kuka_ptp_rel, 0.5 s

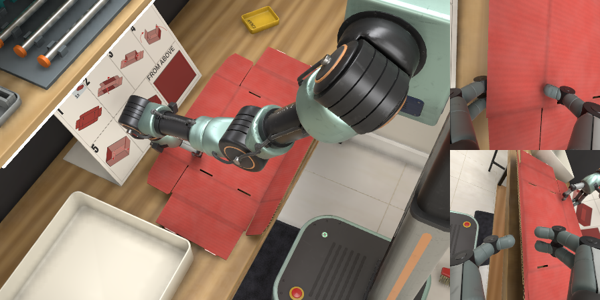R joints -50 1 108 73 -44 -65, 206 -86 82, 49 66 -57, 77 -1 64, 27, tips 0 -23 129, 12 21 130, -12 21 131. L joints 29 -5 45 16 -84 3, 500 110 40, -19 -34 -92, -98 -2 21, 52, tips 0 35 133, 12 -34 133, -12 -35 134. Torso joints 889. Base. Camera -25 732 1202, 31 -48 -82, -88 -47 -5

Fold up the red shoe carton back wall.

R: PTP_REL {A1 4.14, A2 -3.45, A3 6.88, A4 -21.29, A5 -13.02, A6 34.95}
R: GRIP(26.2)
L: PTP_REL {A1 -0.18, A2 -0.01, A3 0.33, A4 -0.02, A5 -0.12, A6 0.03}
L: GRIP(52.7)
